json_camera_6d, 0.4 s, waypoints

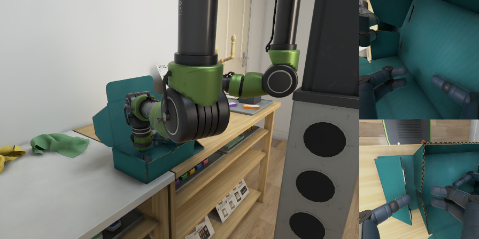R -3 67 972, -17 98 10, -59 -3 -80, 35, tips 0 -24 128, 12 29 130, -12 28 130. L -104 122 919, 13 48 87, -13 87 -47, 41, tips 0 29 129, 12 -29 131, -12 -29 130. Base. Camera 436, -1 -95 -32
{"right": {"position": [-0.003, 0.067, 0.972], "rotation": [0.785, 0.196, -0.587, -0.595, -0.025, -0.804], "gripper": 0.035, "thumb": [0.000, -0.024, 0.128], "index": [0.012, 0.029, 0.130], "middle": [-0.012, 0.028, 0.130]}, "left": {"position": [-0.104, 0.122, 0.919], "rotation": [0.983, 0.054, -0.178, -0.133, 0.874, -0.468], "gripper": 0.041, "thumb": [0.000, 0.029, 0.129], "index": [0.012, -0.029, 0.131], "middle": [-0.012, -0.029, 0.130]}, "base": [0.000, 0.000, 0.000]}

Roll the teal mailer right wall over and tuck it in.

{"right": {"position": [-0.007, 0.080, 0.971], "rotation": [0.784, 0.194, -0.589, -0.588, -0.073, -0.806], "gripper": 0.047, "thumb": [0.000, -0.035, 0.132], "index": [0.012, 0.028, 0.131], "middle": [-0.012, 0.028, 0.130]}, "left": {"position": [-0.104, 0.132, 0.921], "rotation": [0.982, 0.053, -0.183, -0.133, 0.878, -0.459], "gripper": 0.060, "thumb": [0.000, 0.050, 0.134], "index": [0.012, -0.029, 0.131], "middle": [-0.012, -0.029, 0.130]}, "base": [0.000, 0.000, 0.000]}
